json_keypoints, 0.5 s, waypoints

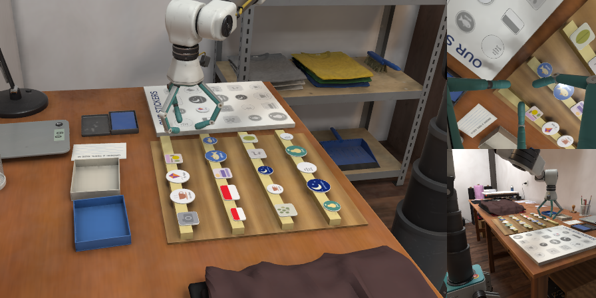R 587 -241 36, -1 0 -100, -21 98 0, 48, tips 0 -30 168, 26 15 167, -26 15 167. Base. Camera 820 834 636, -26 -83 -50, -96 27 6
{"arm": {"points": [587.9, -241.6, 155.6, 594.5, -274.4, 35.5, 580.0, -208.3, 35.7], "thumb": [0.0, -30.2, 167.9], "index": [26.4, 15.1, 167.4], "middle": [-26.1, 14.9, 167.3]}, "base": [0.0, 0.0, 0.000]}

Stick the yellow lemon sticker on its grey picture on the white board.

{"arm": {"points": [631.8, -155.6, 141.9, 638.3, -189.1, 21.9, 624.7, -122.1, 21.9], "thumb": [0.0, -30.0, 167.9], "index": [26.6, 15.3, 167.5], "middle": [-26.3, 14.9, 167.3]}, "base": [0.0, -0.1, 0.000]}
